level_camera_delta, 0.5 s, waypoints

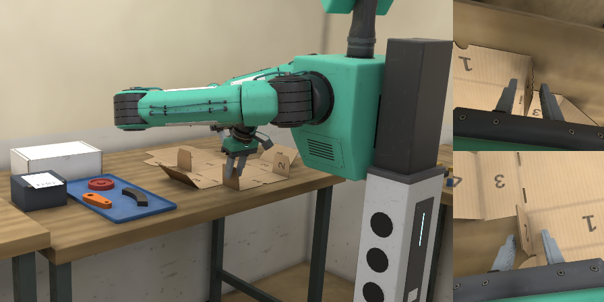R 43 522 2056, 33 87 -37, -74 -1 -67, 40. L 46 518 1709, -17 97 19, -73 1 -68, 36. Base. Camera 571, 1 25 97, 100 -5 0

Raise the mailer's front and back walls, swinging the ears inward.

R498502503501500500500 L500500500500500501500 B500500500
